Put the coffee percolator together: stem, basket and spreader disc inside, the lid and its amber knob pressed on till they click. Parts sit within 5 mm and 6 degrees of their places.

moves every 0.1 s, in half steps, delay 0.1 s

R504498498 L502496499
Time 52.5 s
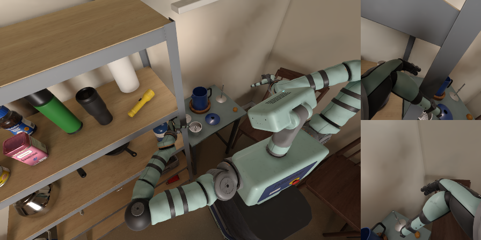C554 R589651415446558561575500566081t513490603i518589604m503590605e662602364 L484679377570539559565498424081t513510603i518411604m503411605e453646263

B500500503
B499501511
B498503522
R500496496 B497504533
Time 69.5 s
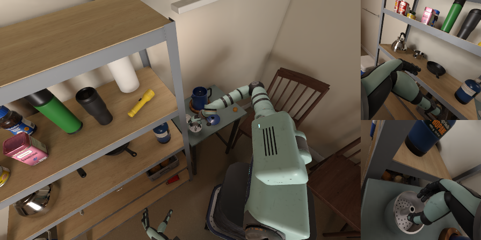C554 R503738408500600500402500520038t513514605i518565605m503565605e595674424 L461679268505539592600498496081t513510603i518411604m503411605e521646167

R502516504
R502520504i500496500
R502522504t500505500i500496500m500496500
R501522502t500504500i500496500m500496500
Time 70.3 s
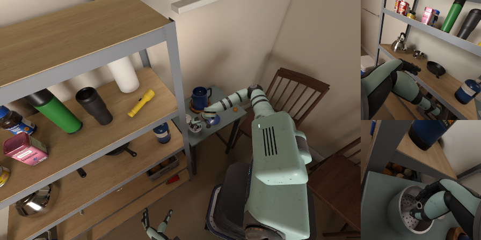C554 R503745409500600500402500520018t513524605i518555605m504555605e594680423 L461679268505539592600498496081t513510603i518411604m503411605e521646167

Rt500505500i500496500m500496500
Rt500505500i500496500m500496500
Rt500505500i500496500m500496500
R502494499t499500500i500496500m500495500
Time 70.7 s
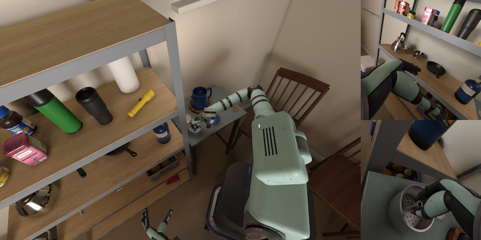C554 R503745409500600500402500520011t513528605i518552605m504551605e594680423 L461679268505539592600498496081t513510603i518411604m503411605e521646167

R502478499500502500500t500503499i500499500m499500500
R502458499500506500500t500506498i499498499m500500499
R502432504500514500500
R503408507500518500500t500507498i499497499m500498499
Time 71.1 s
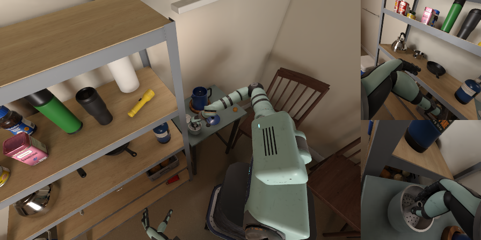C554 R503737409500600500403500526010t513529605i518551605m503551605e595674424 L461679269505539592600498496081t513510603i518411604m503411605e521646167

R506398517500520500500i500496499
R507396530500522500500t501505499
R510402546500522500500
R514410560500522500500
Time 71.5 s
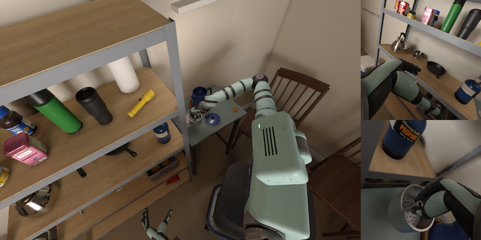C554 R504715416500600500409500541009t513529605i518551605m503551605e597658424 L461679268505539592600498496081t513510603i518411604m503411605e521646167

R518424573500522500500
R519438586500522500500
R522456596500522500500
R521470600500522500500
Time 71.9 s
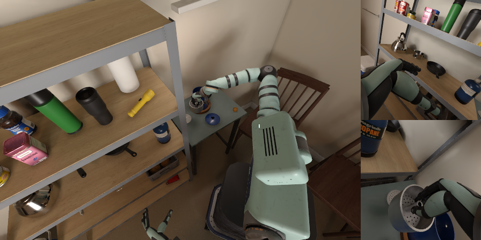C554 R508702434500600499417501555009t513529605i518551605m503550605e601644420 L461679268505539592600498496081t513510603i518411604m503411605e521646167

R523482604502522499500
R524492606502522499500
R522496602503520501500
R521498594503518501500
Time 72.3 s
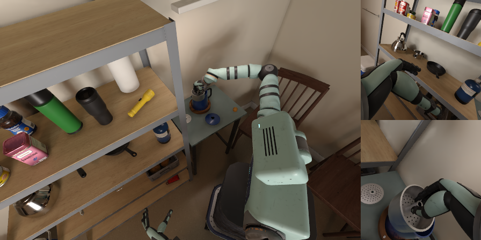C554 R513699457500600499427500568009t513529605i518551605m503550605e601645421 L461679269505539592600498496081t513510603i518411604m503411605e521646167

R517500571502516499500
R513502547502512499500
R508500523
hold
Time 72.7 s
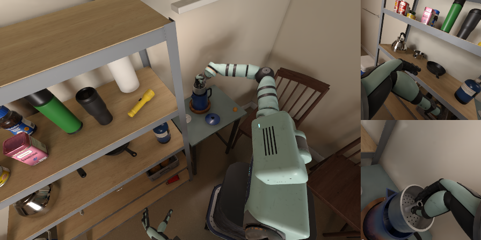C554 R515700469500600500433500574009t513529605i518551605m503550605e599650422 L461679269505539592600498496081t513510603i518411604m503411605e521646167

hold
hold
hold
hold
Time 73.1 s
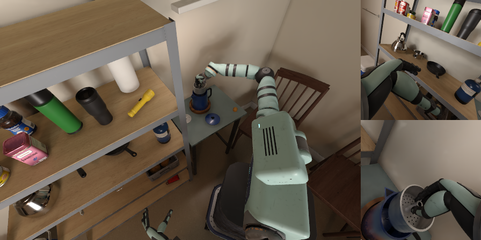C554 R515700469500600500433500574009t513529605i518551605m503550605e599650422 L461679269505539592600498496081t513510603i518411604m503411605e521646167

hold
R501496497t499505499
hold
hold
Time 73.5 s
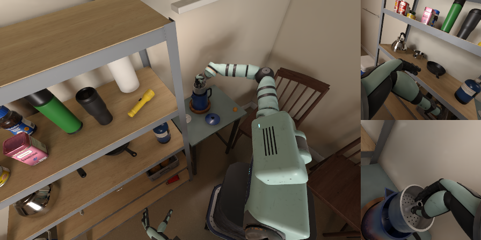C554 R515700469500600500433500574009t512529605i518551605m503550605e599650422 L461679269505539592600498496081t513510603i518411604m503411605e521646167

hold
R505506496
R507514492499500503500
R506516495
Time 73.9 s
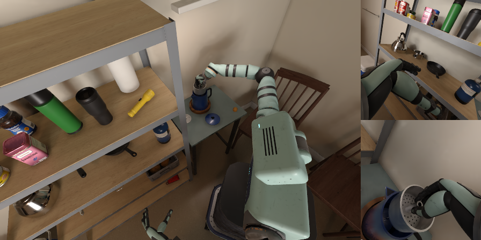C554 R516702468499600500433500574009t512529605i518551605m503551605e600650422 L461679269505539592600498496081t513510603i518411604m503411605e521646167

R504516498
R502524499
R502536499
R503544497t501506498
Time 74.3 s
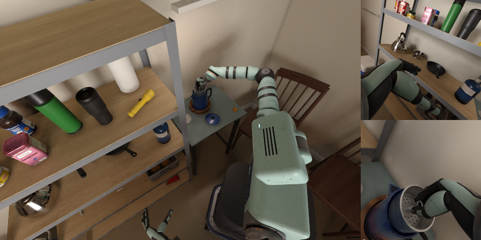C554 R516708468499600500433500574009t512529605i518551605m503551605e600652423 L461679269505539592600498496081t513510603i518411604m503411605e521646167

R503548497
R502546499
R502540499
R502530499
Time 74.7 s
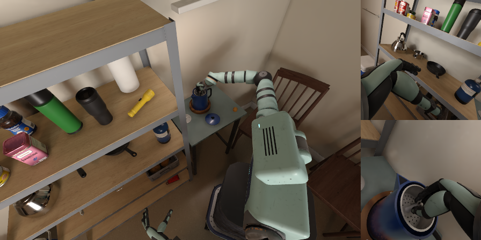C554 R516719468499600500433500574009t512529605i518551605m503551605e599658424 L461679269505539592600498496081t513510603i518411604m503411605e521646167

R501520497e499524503
R501508497
hold
hold
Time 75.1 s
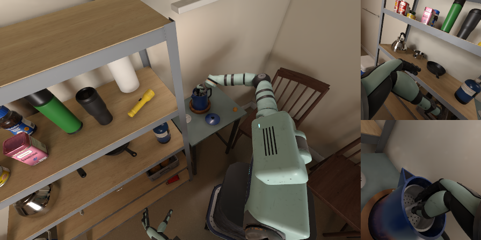C554 R516722468499600500433500574009t512529605i518551605m503551605e599661424 L461679269505539592600498496081t513510603i518411604m503411605e521646167

R502498499t501503500i500498500m500499500
Rt500499500i500499500m500499500
Ri500501500m500501500
R504496498t500499500i500502500m500502500
R504482498t500498500i500503500m500503500
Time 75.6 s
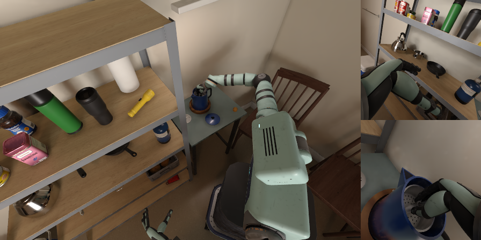C554 R516722468499600500433500574011t512528605i518551606m503551605e599661424 L461679268505539592600498496081t513510603i518411604m503411605e521646167

R502460499t500497500i500503500m500504500
R498434496t500491500i500508500m500508500
R493416490t500487500i500512500m500512500
R472428467500496500500i500510500
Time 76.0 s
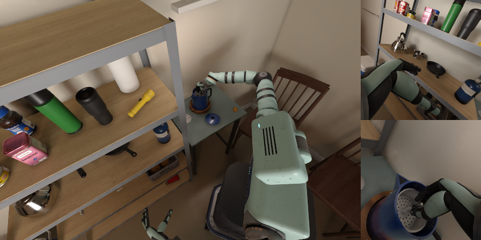C554 R515712468499600500433500574021t512523605i518557606m503557605e599654423 L461679269505539592600498496081t513510603i518411604m503411605e521646167

R450454444500492500500m500506500
R437488434500488500500
R434516431500486500500
R434536431500486500500
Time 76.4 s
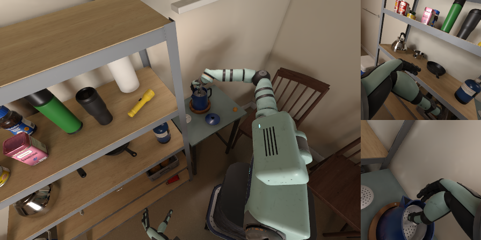C554 R504706456499600500428500569038t512514605i518565606m503565605e593659425 L461679268505539592600498496081t513510603i518411604m503411605e521646167

R440548435500486500500
R447562441500486500500
R453574449500484500500
R465584461500484500500
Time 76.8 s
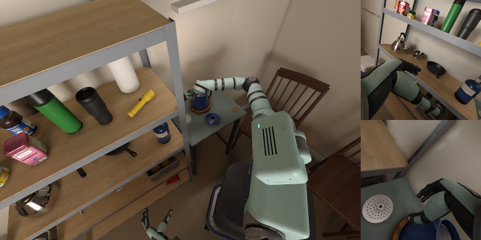C554 R491718443500600500421500561039t512514605i518565606m503565605e583671425 L461679269505539592600498496081t513510603i518411604m503411605e521646167

R473590470500486500500
R484590479501488502500e478548490
R492586486501488502500
R497568493500490500500e488530492
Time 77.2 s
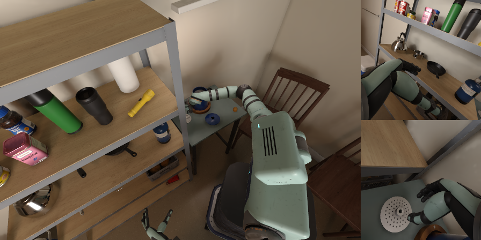C554 R485738437500600500415500552039t512514605i518565606m503565605e578682423 L461679269505539592600498496081t513510603i518411604m503411605e521646167

R501544497500494500500e489512496
R502520499e495502498
hold
hold
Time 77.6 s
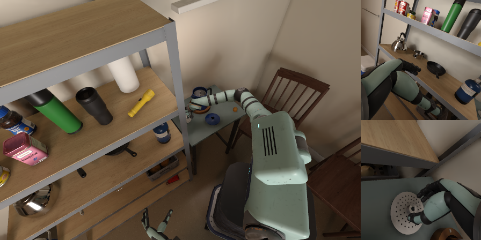C554 R485747437501600500413500549039t512514605i518565606m503565605e577684423 L461679269505539592600498496081t513510603i518411604m503411605e521646167

hold
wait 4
R502506504t501507500i500494500m501495500
R501516506
R502522505t501507500i500494500m500495500
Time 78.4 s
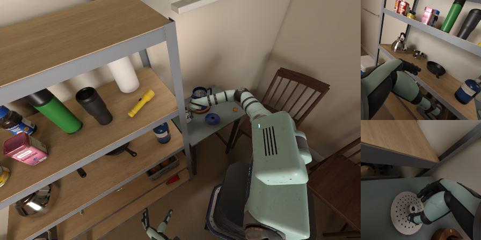C554 R485749437501600500413500549034t512516605i518563606m503563605e576685422 L461679268505539592600498496081t513510603i518411604m503411605e521646167

R503520503t500507500i500494500m500495500
R503512501t500506500i500494500m500495500
Rt500506500i500494500m500495500
Rt500506500i500493500m500495500
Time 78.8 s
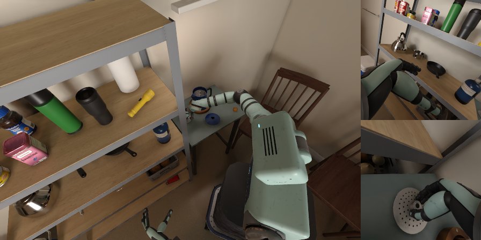C554 R485753438501600500413500549020t513524605i518555606m504557605e576687422 L461679269505539592600498496081t513510603i518411604m503411605e521646167

Rt500503500i500498500m500495500
Rt500501499m500495500
Rt500505499i499495499m500499500
Rt500509498i499493498m500499499
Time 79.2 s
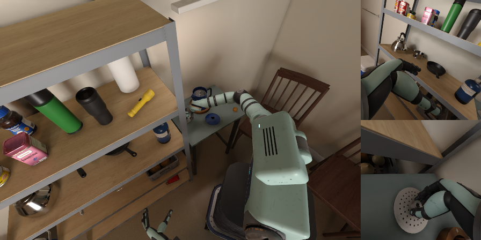C554 R485752438501600500413500549016t513524605i518554606m503553606e576687422 L461679268505539592600498496081t513510603i518411604m503411605e521646167

R502494499m500500499
R502490499m500499499
R500478500500504500500t501508498
R502462499500510500500
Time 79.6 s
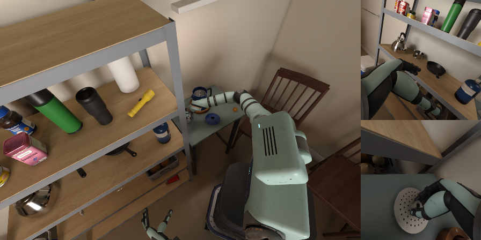C554 R485751438501600500413500549015t512525605i518553606m503554605e576685422 L461679269505539592600498496081t513510603i518411604m503411605e521646167

R502438499500518500500
R502418499500526500500
R502406499500530500500
R502400499500532500500
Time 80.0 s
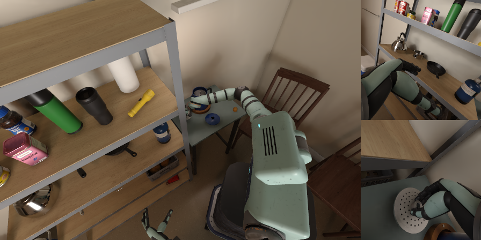C554 R485737438500600500422500563015t512525605i518553606m503554605e576677424 L461679269505539592600498496081t513510603i518411604m503411605e521646167

R507400506500534500500
R516404515500534500500
R530412528500532500500
R543422542500532500500e517462503
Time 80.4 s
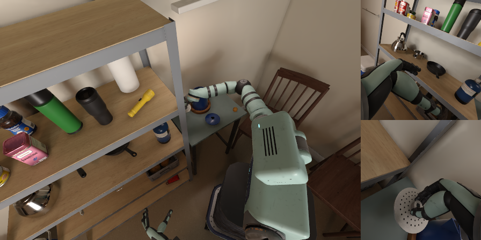C554 R487716440500600500440500580015t512525605i518553606m503554605e577666425 L460679268505539592600498496081t513510603i518411604m503411605e521646167

R554442557500532500500
R563464566499532498500
R568482568499534498500
R569496570500534500500
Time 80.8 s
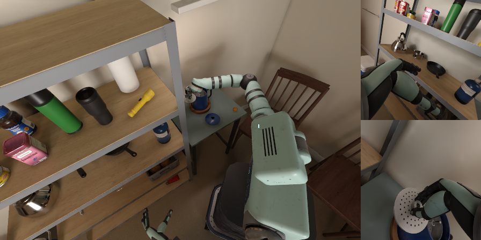C554 R499706453500600499462501592015t512525605i518553606m503554605e584659425 L461679268505539592600498496081t513510603i518411604m503411605e522646167

R565502565502530499500
R560504560502528499500
R548502546502522499500
R531500530500514500500
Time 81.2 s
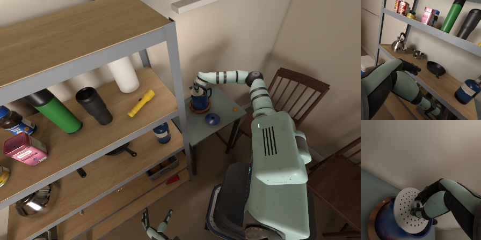C554 R513707467500600500484500599015t512525605i518553606m503554605e590656425 L461679269505539592600498496081t513510603i518411604m503411605e521646167

R517498514500508500500
hold
R501496497502500499500
hold
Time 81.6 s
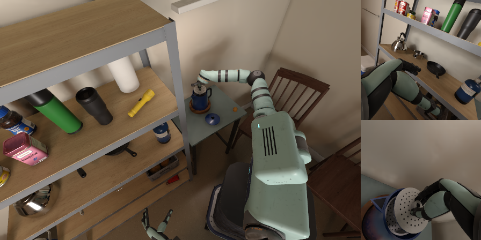C554 R516707470500600500489500599015t512525605i518553606m503554605e590656425 L461679269505539592600498496081t513510603i518411604m503411605e521646167

Rt502508498m500498499
R501498497
R502504495
R503512492
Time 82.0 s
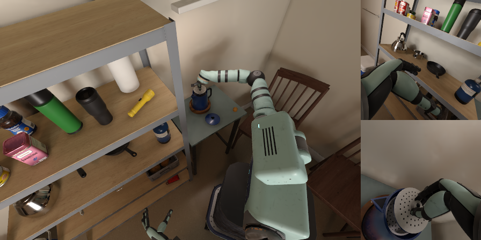C554 R515707470500600500488500599015t513525605i518553606m503553605e590656425 L461679269505539592600498496081t513510603i518411604m503411605e521646167

R504514494
R503516497
R502518499
R502520499
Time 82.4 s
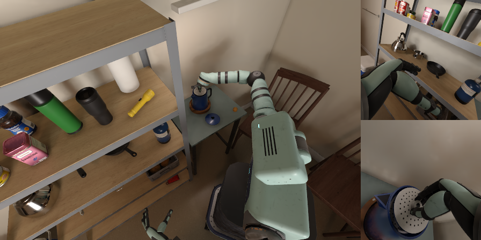C554 R516712469500600500488500599015t513525605i518553606m503553605e590657425 L461679269505539592600498496081t513510603i518411604m503411605e521646167

R501520497
R501520497
hold
R504500498
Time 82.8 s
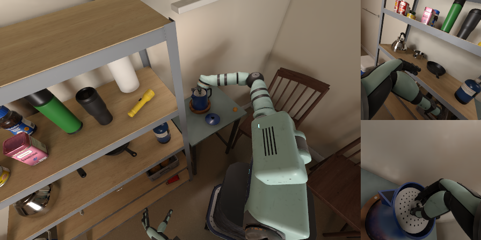C554 R515716469500600500488500599015t513525605i518553606m503553605e590659425 L461679269505539592600498496081t513510603i518411604m503411605e521646167

hold
hold
R502498499t501506499i500496499
Rt500502500i500499500m500499500
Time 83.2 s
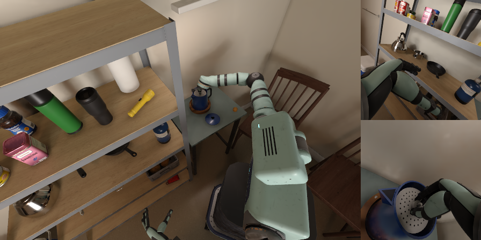C554 R516717469500600500488500599015t513525605i518553606m503553605e590659425 L461679269505539592600498496081t513510603i518411604m503411605e521646167

Rt500499500i500501500m500501500
R500496500t500499500i500501500m500502500
R500482500t500498500i500502500m500502500
R505460496t500498500i500503500m500503500
